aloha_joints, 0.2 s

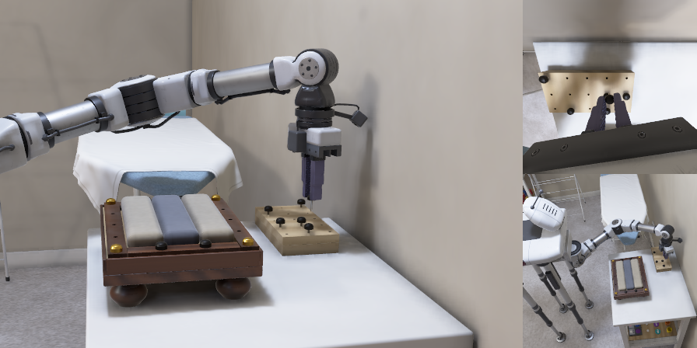R joints -34 102 82 72 81 101 127, 846 -34 101, 1 0 -100, 23 -97 0, 15. Torso joints 487. Base. Camera 464 -1185 384, 24 95 -20, 97 -24 2
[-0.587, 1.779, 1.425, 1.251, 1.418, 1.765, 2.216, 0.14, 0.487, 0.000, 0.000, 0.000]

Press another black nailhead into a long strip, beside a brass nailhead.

[-0.669, 1.796, 1.377, 1.445, 1.364, 1.788, 2.152, 0.00, 0.487, 0.000, 0.000, 0.000]
